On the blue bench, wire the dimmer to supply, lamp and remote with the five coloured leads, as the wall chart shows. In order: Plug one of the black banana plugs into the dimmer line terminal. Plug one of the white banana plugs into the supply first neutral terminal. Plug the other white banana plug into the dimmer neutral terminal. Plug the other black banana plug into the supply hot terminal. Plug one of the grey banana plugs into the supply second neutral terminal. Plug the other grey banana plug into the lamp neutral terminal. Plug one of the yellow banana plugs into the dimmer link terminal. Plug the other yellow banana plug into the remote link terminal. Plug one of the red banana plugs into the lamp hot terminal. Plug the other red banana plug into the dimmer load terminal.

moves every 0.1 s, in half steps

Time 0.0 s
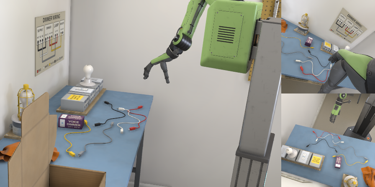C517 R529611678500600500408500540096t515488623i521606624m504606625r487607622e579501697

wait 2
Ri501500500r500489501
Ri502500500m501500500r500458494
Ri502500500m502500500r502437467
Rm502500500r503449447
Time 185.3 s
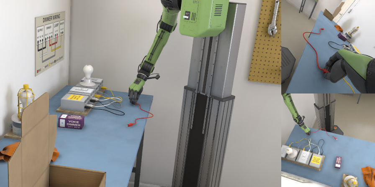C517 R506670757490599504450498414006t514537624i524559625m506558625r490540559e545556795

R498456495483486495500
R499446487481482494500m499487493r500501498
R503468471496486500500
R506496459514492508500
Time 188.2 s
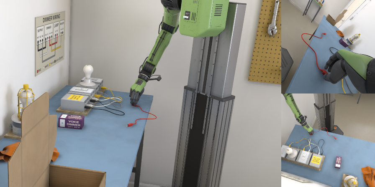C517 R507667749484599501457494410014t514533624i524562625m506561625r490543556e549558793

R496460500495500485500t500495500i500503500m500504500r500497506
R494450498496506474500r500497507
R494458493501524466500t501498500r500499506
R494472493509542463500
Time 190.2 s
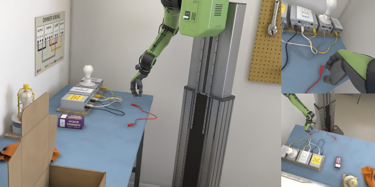C517 R510655748515597479444526579022t515528624i524565625m507565625r490540566e549560791

R507506499510564506500
R507506499513564505500
R506508496515564506500
R506508496517562507500
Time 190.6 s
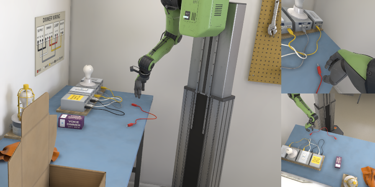C517 R511657748501599484488516598022t515528624i524565625m507565625r490540566e554571783

R506508496519562506500
R506510496521558507500
R504508495522550505500
R502506494518540503500
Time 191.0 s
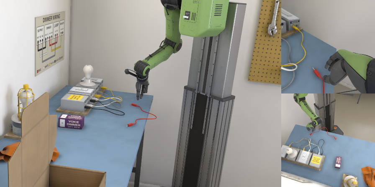C517 R511658747494600501528501596022t515528624i524565625m507565625r490540566e554581772

R502506496514528504500
R503504499507516503500
R500502500504506502500
R500500500
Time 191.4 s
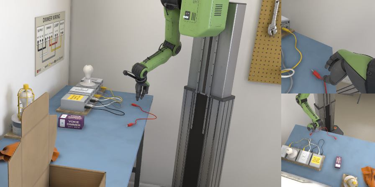C517 R512659747493599507538496592022t515528624i524565625m507565625r490540566e552585767

R500500500500500500500
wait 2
R495504502502502501500
R488514503504506502500
R479528504507510503500
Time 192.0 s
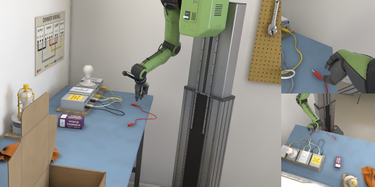C517 R510661748492599509540495592022t515528624i524565625m507565625r490540566e551586766

R475538507507512503500
R481538505506510502500
R488532502
R496520500
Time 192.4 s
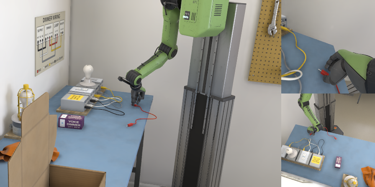C517 R506668749492599513546492588022t515528624i524565625m507565625r490540566e547589761

R499510502
R502504501
R502504501500500500500
Rt500503500i500496500m500496500
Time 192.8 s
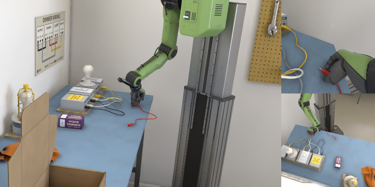C517 R506670749492599513546492588021t516529624i524565625m507565625r490540566e547589761

Rt499503500i500495500m500495500
Rt499503500m500495500
Rt499504500i499495500m500495500
R500502504i499495500m500495500
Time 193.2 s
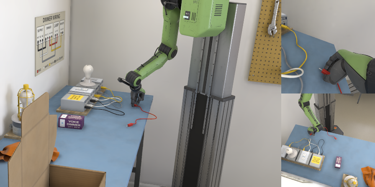C517 R506670749491599513547493588014t516531624i524560625m507559625r490540566e547589761

Rt499504500i500495500m500495500
Rt499505500i500494500m500495500
Rt499501500i500499500m500499500
Rt500511496i499495497m499495497r500500499
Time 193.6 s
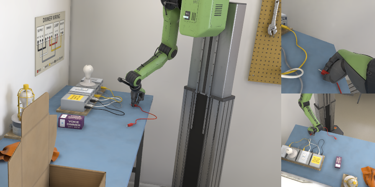C517 R506669749491599513547493588009t516532625i524556626m507556626r490540566e547589761

Rt501522492i498491496m499491495r500500497
Rt502528488i497488494m499488493
Rt503527489i497488495r500500497
Ri497487495m499488494r500500497
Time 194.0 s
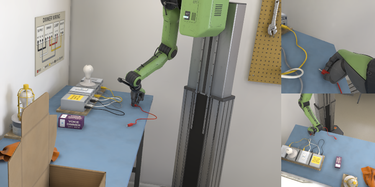C517 R506670749492599513547493588006t516534624i523556625m507555625r490540563e547589761

hold
Rr500500497
R499500502
R499486502r500501497
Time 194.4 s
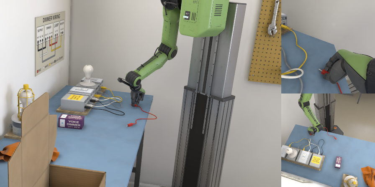C517 R506669749492599513546492588006t516534624i523556625m507555625r490540559e547589761

R498468499502498501500
R490440498501490503500
R474418495499480502500t502523491i498489495m499489494r500501498
R443420491494462500500t502520493i499490496m499491495
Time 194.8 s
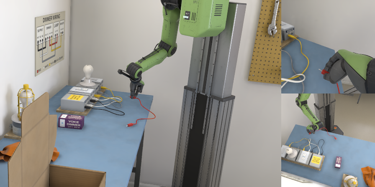C517 R503658749489599512540493592006t516534624i523556625m507555625r490541557e546586766

R419436487491446496500t502522492i498489496m499490495r500501499
R412458487492442494500t502525490i498488495m498488494r500501499
R420480488493448495500t503526490i497487495
R441492490495462496500t502519493i498491496m499491495
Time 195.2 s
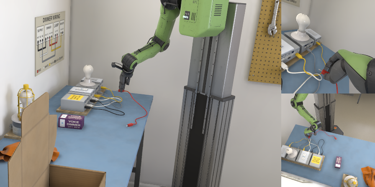C517 R484648745490599502497498600006t516534624i524555625m506555625r490543556e536581773

R466496494498476499500t502520493
R484498497t502519494m499491496
R496498500500496500500
Ri498491497
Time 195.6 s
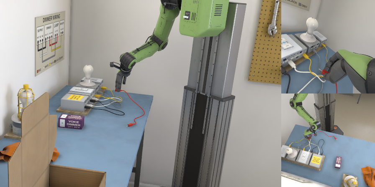C517 R481648745491600500489499599007t516534624i524556625m506555625r490543556e533580774

hold
B500500499
B500500489
B500500471
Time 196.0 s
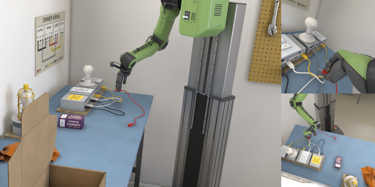C517 R482648747491600500491499600007t516534624i523556626m505555625r490543556e534580775

B500500454
R503500503 B500500445
B500500446
R500500500 B500500456
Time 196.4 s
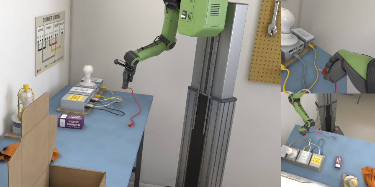C517 R491648763491600502507499600007t516534624i523556626m505555625r490543555e546580781

B500500474
hold
R497500497
hold
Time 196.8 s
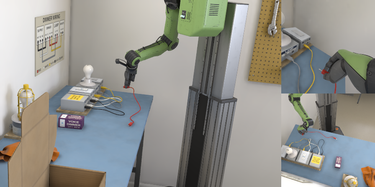C517 R492648765491600502510499600007t516534624i523556626m505555625r490543555e549580783

hold
hold
hold
R491500505502500501500
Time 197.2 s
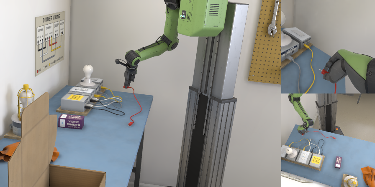C517 R492648765491600502510499600007t516534624i523556626m505555625r490543555e549580783

R479502513504500502500
R462506523506498502500
R449510533507498505500
R445520538507498505500
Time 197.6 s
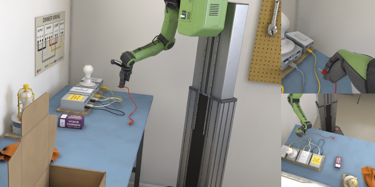C517 R483650771488599506509495599007t516534624i523556626m505555625r490543555e544580783

R450526537t501519493i498490496
R462520528504500502500t501520492i498489495
R478512517t501523491i498488495m500490495
R491506507t501521492i498489496m500491495
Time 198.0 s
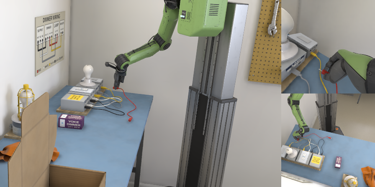C517 R476654776488599508509493599007t515534624i523556625m506555625r490543555e539580782

Rt501519494i498491497m500491496
Rt501519493
hold
hold
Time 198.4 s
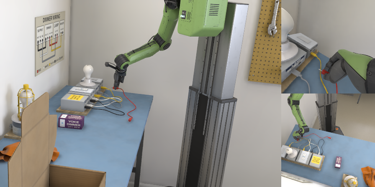C517 R476654777488599508509493599007t515534624i523556626m506555626r490543555e539580782

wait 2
R492500499
R480502500
R464508502
R452512506
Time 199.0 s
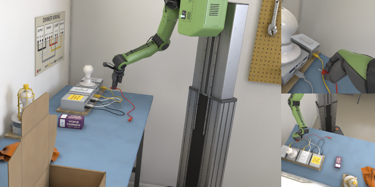C517 R472655777488599508509493599007t515534624i523556626m506555626r490543555e536581780

R448522506497500501500
R450532505496500500500
R464528504496500500500t502520493i499489496m499490495
R475518503497500501500t502522491i498488495m499489494
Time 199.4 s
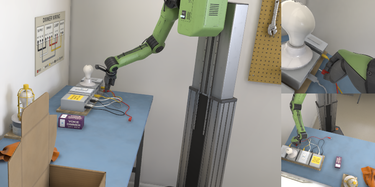C517 R461661778488599506509496600007t515534624i523556626m506555626r490543555e528584774

R480508502t502520493i498489496m499490495
R481502503t502518493i498490496m500491495
R481498503
R484498502
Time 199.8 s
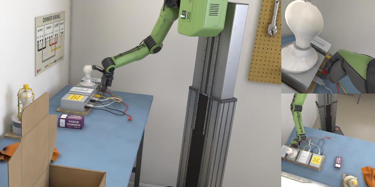C517 R458662779488599505509496600007t515534624i523556625m506555625r490543555e525585772

R488498502499500502500
R492498499499500502500t501520493
Rt502523491i498489495m499490495
Rt502526490i497488495m498489495
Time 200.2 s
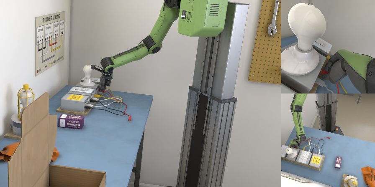C517 R456662779487599505509496600007t515533624i524555625m507555625r490543555e524585771

Rt503527489i497487494m498489494
hold
Rt503526489m500488494
R496500500
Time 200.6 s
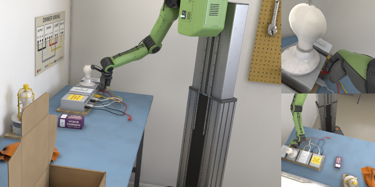C517 R456662779487599505509497600006t515534624i523556625m506555625r490543555e524585771

R491500501
R487500499
R486498498
R484498497
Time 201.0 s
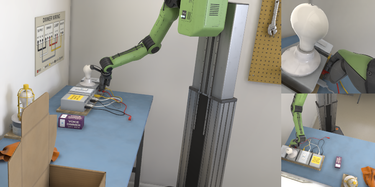C517 R455662779488599505509496600006t515534624i523555625m507555625r490543555e523585770

R480498496
R477500497
R477500497
R480498496
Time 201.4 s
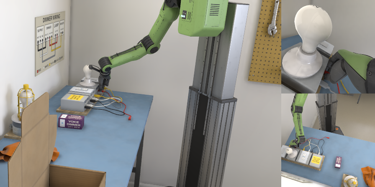C517 R453662780488599505510497599006t514534624i523555625m507555625r490543555e521585769

R477498497498498504500
Rt506526490i498487495
Rt505526489
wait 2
R486498496
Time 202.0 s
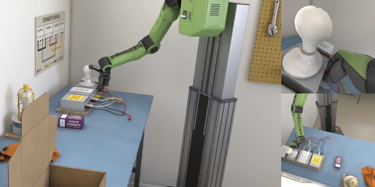C517 R453662780488599504510497599006t513534624i523555625m507555625r490543555e521585769

R493496495
R498496495
R500496496
R500496494500500500500
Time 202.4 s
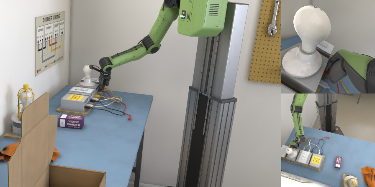C517 R453662779487599504509497600006t515534624i524556625m507555626r490543555e522585770

hold
Rt502525490m498487493
hold
R501498498500500500500
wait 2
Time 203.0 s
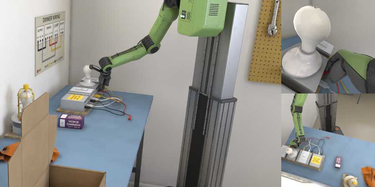C517 R454662779488599505510496599006t515534624i524556625m507555625r490543555e522585770

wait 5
Rt501524490
R501498498t500512496i499494498m499494497
R502496496t500499500i500501500m500501500
Rt500498500i500502500m500502500
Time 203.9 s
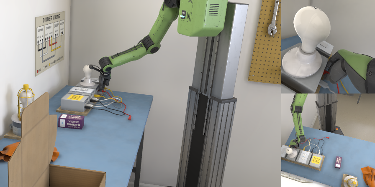C517 R454662779488599505510496599009t515533624i524557626m507557626r490543555e522585770

R502496496t500497500i500502500m500502500
Rt500497500i500503500m500503500
R503496499
R507488499502500501500t500499500i500502499m500502499
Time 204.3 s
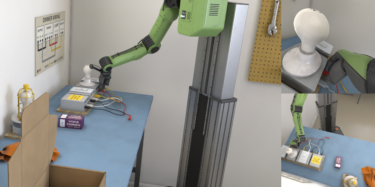C517 R454661779487599505509496599015t515530624i524561626m507560626r490543555e523584771

R513480499504500502500t500498500i500505499m500505499r500499503
R536466498506500502500i500505500m500505500r500498506
R560456493506496500500r500498508
R572464483502476494500
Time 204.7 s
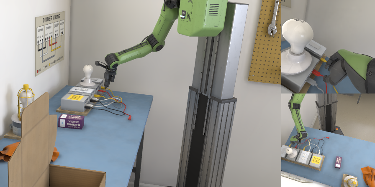C517 R463653778486599509506492600022t514528624i524565625m507565626r490541562e529582777

R572480474496456490500r500499504
R558494470491442485500
R541504470492438484500r500500502
R530508469492436484500
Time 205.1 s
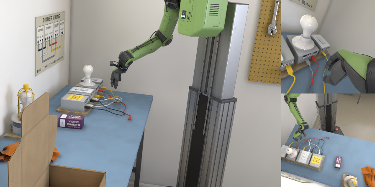C517 R474652772494600500468498595022t514528624i524565626m507565626r490540565e540575788

R527510468491436485500
R527510468491436490500
R528510469491436490500
R528512470492436492500
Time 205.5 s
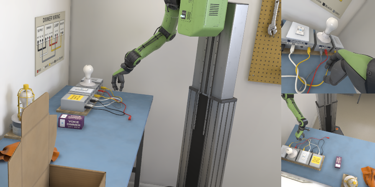C517 R480654765506600494428508568022t514528624i524565626m507565626r490540566e546568794

R527512468492436494500
R529510467491436496500
R531510467489434500500
R532512466490434504500
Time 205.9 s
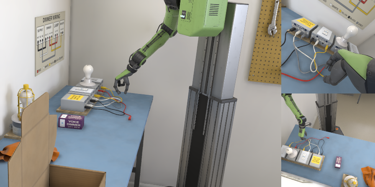C517 R487656757512599492403513519022t514528624i524565626m507565626r490540566e549563798

R534512465491438507500
R534510465490444509500
R530508469491454511500
R522506479494468510500
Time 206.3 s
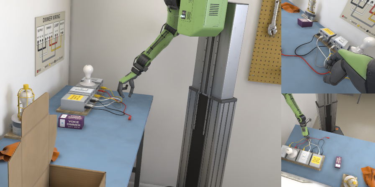C517 R494659750508599490402506480022t514528624i524565626m507565626r490540566e554562799

R513504486495482507500
R507502494497492503500
hold
hold
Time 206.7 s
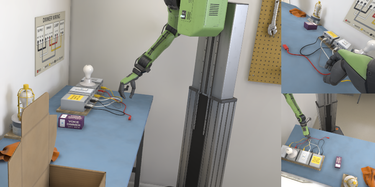C517 R495659748507599488404503474022t514528624i524565626m507565626r490540566e556562798

B500500501
B500500506
B500500515
B500500525
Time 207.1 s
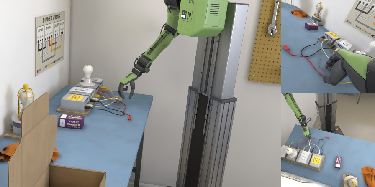C517 R494659746507599488404503471022t514528624i524565626m507565626r490540566e554562798

B500500536
R499500497 B500500545
B500500554
B500500561
